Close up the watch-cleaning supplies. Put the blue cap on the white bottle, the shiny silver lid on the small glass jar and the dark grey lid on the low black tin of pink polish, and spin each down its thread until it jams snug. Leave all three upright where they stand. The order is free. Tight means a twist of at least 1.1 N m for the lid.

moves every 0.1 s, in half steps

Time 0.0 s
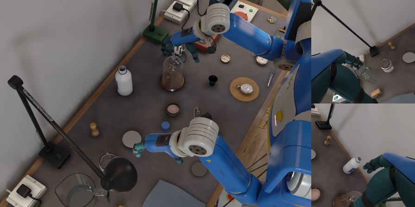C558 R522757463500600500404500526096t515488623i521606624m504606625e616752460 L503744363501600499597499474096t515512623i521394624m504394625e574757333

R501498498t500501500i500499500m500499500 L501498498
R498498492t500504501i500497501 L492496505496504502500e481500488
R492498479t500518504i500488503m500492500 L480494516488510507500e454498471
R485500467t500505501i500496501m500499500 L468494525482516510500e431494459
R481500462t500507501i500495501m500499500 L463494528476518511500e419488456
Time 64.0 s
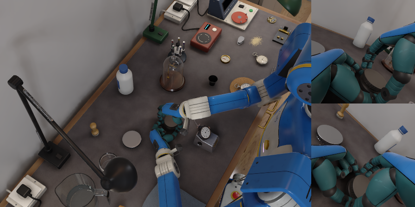C558 R514821433500600500422500562075t517502625i523592625m505592626e605798453 L512826432549536579585500447034t517489624i514425625m506455562e519774308

R503496499500492500500t498495499i501499500m501497499 Lt502478497i503521495
R502488501500456500500t499502500
R502482501500416500500t499505500i500497500e520468591 Lt501479497i503520495
R502482501500390500500e521450620
R502490501499384502500t500503500i500498500e511436623 Lt500480497i503519496
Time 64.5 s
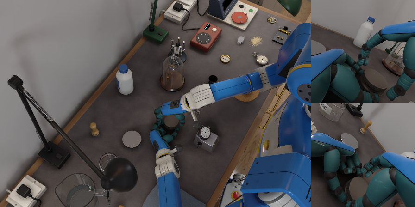C558 R514819433501600501403500523071t515503624i523590625m506589625e608793466 L512826431549536579585500447033t517489624i514425625m506455562e520774308

R501496498497384501500e498426615
R500498500498384499500 Lt500478497i503521495
R500496500498384499500
R500498500498384499500e446424563
R498502499498384499500
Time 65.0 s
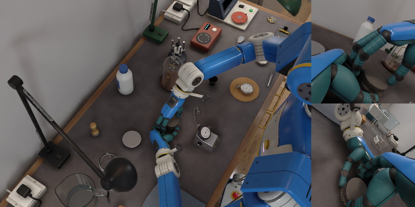C558 R514819433500600501431501427069t515505624i524589625m506589625e603775489 L512826432549536579585500447034t516489624i514425625m506455562e519774308

R499506497497388501500
R499506497497424501500
R500506496i500494500m500494500
R502504497i500488500m500488500
Rt499502500i500497500m500496501
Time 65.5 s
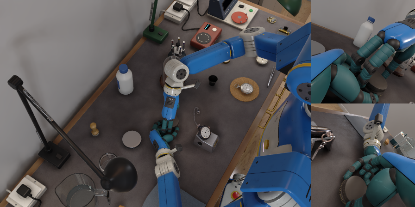C558 R514820433500600500468500405063t516503624i524580625m506581625e593770491 L512826431549536579585500447034t516489624i514425625m506455562e519774308

Rt500514500i500499500m500499500 Lt500478497
Rt501529498i499494500m500495499
Rt502543492i499484498m500486496
Rt503543490i499484498m500485496
Rt503546486i498477495m500481495 Lt502475496i504523494
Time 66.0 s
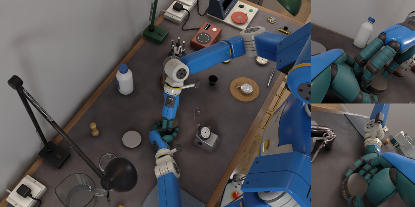C558 R514820433500600500468500405050t516513625i524578625m506577624e593769491 L512826431549536579585500448034t514489624i514425625m506455562e519773308

R500500493500502500500 Lt502474496
R500500493500514500500t503546485 Li504524494
R500500493499526502500t503544486i498480495m500484495 Lt502473496i503525494
R500500496497536501500t502538490i498484497m500487497 Lt502472495i503525493
R500502496497540501500t503531493i498487497m499490497 Lt503472495i503526493
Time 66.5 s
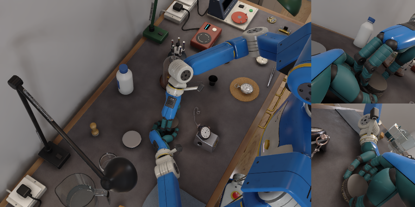C558 R514820433500600500453500412050t512512624i524577625m507576625e596770491 L512826431549536579585500447033t513489624i515425625m506455562e519773308

R498502496500542500500t505526495i499491498m499492498 Lt503473495i503525493
R498500496500540500500t508522497i499493499m499494499 Lt504474496i503525494
R498500496499526502500t510519498i498495499m500496499
Rt511521498i498494500m500495499 Lt505476497i504523495
Rt512526496i498491499m499493498 Lt505477497i503522495
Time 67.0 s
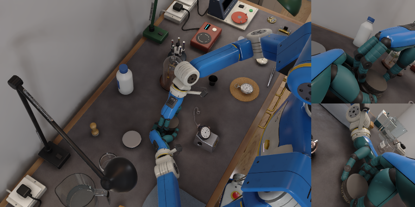C558 R514821433500600500436500423050t510511624i524577625m507575624e601772491 L512826431550536579585500447033t513489624i516425626m506455562e518772308

Rt513535493i498487498m499489498 Lt505479497i502521495
Rt513539491i497484497m499488497
R502500494500512500500t513540490 Li502520495
R502500494500528500500t513538491 Lt506477497i503521495
R502500494498542499500t513536492i498486497m500490497 Lt506476497i503522494
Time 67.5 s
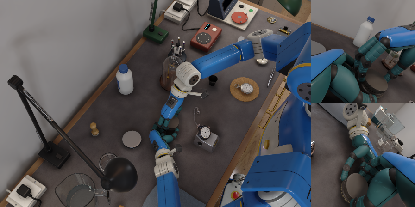C558 R514821433500600501429501429049t511511624i524576625m506574624e601773491 L512826431550536579585500447034t513489624i516425625m506455562e518772308

R501498491497548501500t514533493i498487498m500492498 Lt506475497i503523494
R499498490497540501500t513531494i498490498m500494498 Li502520495
Rt512528495i498492498m500496499 Lt506482498i501512497m500500501
Rt513527496i499493499m500498500 Lt506488499i500506499
Rt513527496i499494499 Lt506494500i499501500m500500502
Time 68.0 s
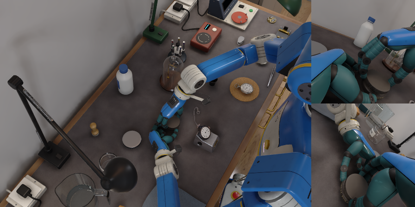C558 R514821434501600501417501445050t513509624i523575625m506573624e605776488 L511826430550536579585499447030t513488624i515429625m506455563e518771308

Rt513529495i499493499m499497499 Lm500501503
Rt513530495i499491499m499495499 Lt505495501i500502500
Rt513533494i499489498m500494498 Lt502498500i501501500m500500499
Rt512537492i499488497m500493498 Lt500499500i501500500
Rt507535492i499486497 Lt500499500i501499500
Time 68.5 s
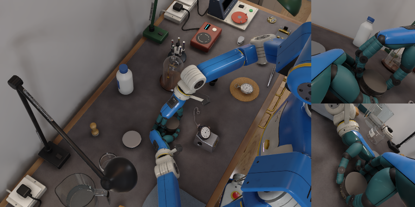C558 R514821434501600501416501445049t521512624i523577625m505573624e605777488 L512826431550536579585500447038t512494624i515426625m506456564e518772308

R501498491499502502500t504533492 Lt500499500i500497500
Rt503532493i499484497 Lt502507500i500483500m500501504
Rt502531493 Lt503507500i500481499m500501507
Rt499530494 Lt503506501i500488500m500502505
R502498497t498529494i499485497 Lt502502501i500498500m500500507
